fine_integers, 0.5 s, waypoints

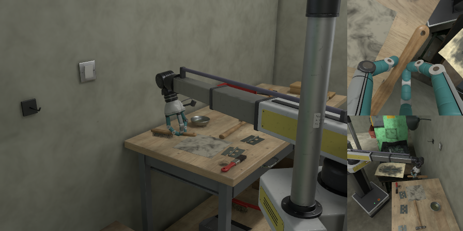R 759 368 122, -22 -23 -95, -73 68 0, 13, tips 0 -22 147, 5 9 142, -8 8 143. Camera -737 511 722, 94 -7 -33, -8 -100 -2
75884,36806,12161,11314,-25986,1839,1276,0,-2180,14669,511,854,14173,-831,778,14322

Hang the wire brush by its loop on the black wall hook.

75853,36724,17881,11348,-26067,1803,0,0,604,13072,812,-1059,13768,-140,-1343,13322
